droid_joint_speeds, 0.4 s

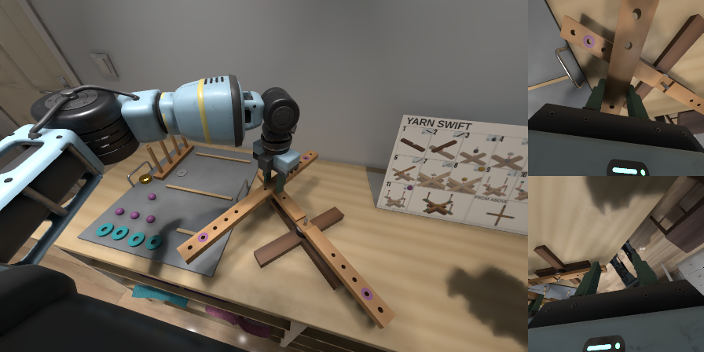R joints 119 76 -72 106 116 -112 -96, 390 -393 230, -22 24 -94, -72 -70 -1, 56. L joints 126 21 -96 86 98 -88 35, 539 76 139, 0 1 -100, -50 -86 0, 36. Torso joints 400. Base. Head 14 43. Camera 197 20 490, 71 17 -68, 24 -97 0

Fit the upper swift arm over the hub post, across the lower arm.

[0.00, 0.00, 0.00, 0.00, 0.00, 0.00, 0.00, 0.49, -0.06, -0.52, 0.00, -0.17, -0.03, 0.07, -0.15, 0.77, 0.000, 0.000, 0.000, 0.000, 0.00, 0.00]
